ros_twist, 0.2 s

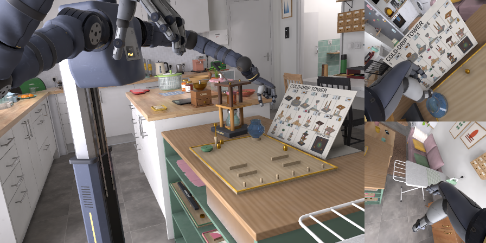R 374 -500 499, 0 0 -100, 100 0 0, 96, tips 15 -12 123, 21 106 124, 4 106 125, -13 107 122, -28 104 102. L 586 455 203, -1 -1 -100, -94 -35 1, 21, tips 15 -21 125, 15 -72 125, 6 -43 75, -10 -40 66, -21 -39 59. Base. Camera 564 -992 496, -27 93 -24, 96 25 -9

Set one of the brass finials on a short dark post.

right_twist: {linear: {x: 0.000, y: 0.000, z: 0.000}, angular: {x: 0.00, y: 0.00, z: 0.00}}
right_gripper: {position: 0.096}
right_thumb: {thumb_x: 0.000, thumb_y: 0.000, thumb_z: 0.000}
right_index: {index_x: 0.000, index_y: 0.000, index_z: 0.000}
right_middle: {middle_x: 0.000, middle_y: 0.000, middle_z: 0.000}
right_ring: {ring_x: 0.000, ring_y: 0.000, ring_z: 0.000}
right_little: {little_x: 0.000, little_y: 0.000, little_z: 0.000}
left_twist: {linear: {x: 0.100, y: -0.165, z: -0.126}, angular: {x: 0.02, y: -0.04, z: -0.28}}
left_gripper: {position: 0.021}
left_thumb: {thumb_x: 0.000, thumb_y: 0.000, thumb_z: 0.000}
left_index: {index_x: 0.000, index_y: 0.000, index_z: 0.000}
left_middle: {middle_x: 0.000, middle_y: 0.000, middle_z: 0.000}
left_ring: {ring_x: 0.000, ring_y: 0.000, ring_z: 0.000}
left_little: {little_x: 0.000, little_y: 0.000, little_z: 0.000}
cmd_vel: {linear: {x: 0.000, y: 0.000}, angular: {z: 0.00}}
